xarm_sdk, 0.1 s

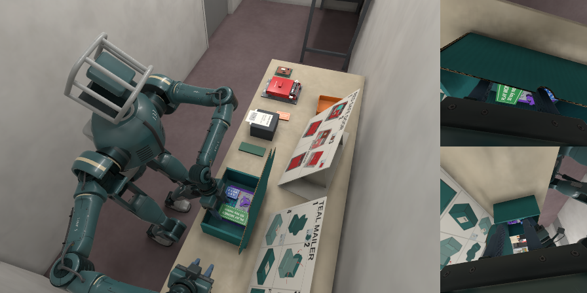R 497 -336 975, 0 66 -75, -100 0 0, 35. L 452 -100 852, 37 -7 -93, 0 100 -8, 68. Base. Camera 666 -469 1833, -28 53 -80, 92 39 -6
right.set_servo_cartesian([497.1, -335.9, 975.3, -179.6, 41.6, -89.6])
right.set_gripper_position(268)
left.set_servo_cartesian([452.5, -99.7, 851.9, -175.1, 21.8, -178.1])
left.set_gripper_position(523)
base.move(0.0, 0.0, 0.0)

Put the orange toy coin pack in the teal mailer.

right.set_servo_cartesian([497.1, -335.9, 975.3, -179.7, 41.7, -89.7])
left.set_servo_cartesian([453.0, -99.6, 871.9, -175.0, 21.8, -178.1])
